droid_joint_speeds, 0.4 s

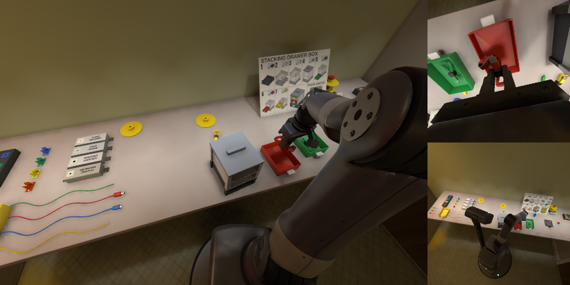R joints 16 19 97 6 58 -45, 456 -89 107, 13 6 -99, -44 90 0, 19. Torso joints 392. Base. Camera 17 160 613, 64 6 -77, 9 -100 0

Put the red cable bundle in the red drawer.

[0.03, -0.04, 0.08, 0.01, -0.05, -0.02, 0.85, 0.000, 0.000, 0.000, 0.000]
